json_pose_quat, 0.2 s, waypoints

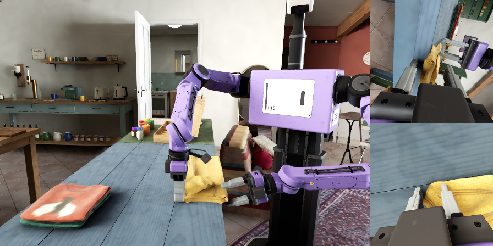R 621 -158 817, 0 1 -100, -81 -59 0, 38. L 514 -42 814, 63 -73 -26, 18 -19 96, 55. Base. Camera 1178 345 1197, -74 -64 -19, -66 76 0
{"right": {"position": [0.621, -0.158, 0.817], "rotation": [0.002, -0.891, 0.454, 0.003], "gripper": 0.038}, "left": {"position": [0.514, -0.042, 0.814], "rotation": [0.570, 0.744, 0.279, 0.207], "gripper": 0.055}, "base": [0.000, 0.000, 0.000]}

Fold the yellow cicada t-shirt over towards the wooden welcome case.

{"right": {"position": [0.617, -0.161, 0.813], "rotation": [0.002, -0.891, 0.454, 0.002]}, "left": {"position": [0.518, -0.048, 0.813], "rotation": [0.569, 0.745, 0.279, 0.207]}}
